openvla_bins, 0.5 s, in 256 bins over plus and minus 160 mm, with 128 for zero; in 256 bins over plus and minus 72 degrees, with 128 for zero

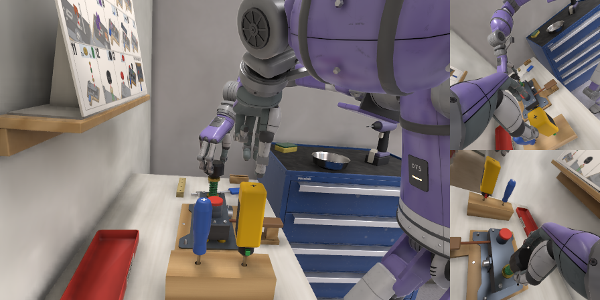R -27 45 759, -8 96 26, -58 17 -79, 44, tips 15 17 124, 24 75 125, 6 76 125, -10 42 57. L 52 17 460, -8 96 26, 6 27 -96, 66, tips 15 -6 124, 24 -87 125, 6 -87 125, -10 -40 66. Base. Camera 403, 9 -96 -26

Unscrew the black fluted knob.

128 128 128 135 48 106 77 128 128 128 128 128 128 128 128 128 128 129 127 128 128 128 128 128 128 177 128 128 128 128 128 128 128 128 128 128 128 128 128 128 128
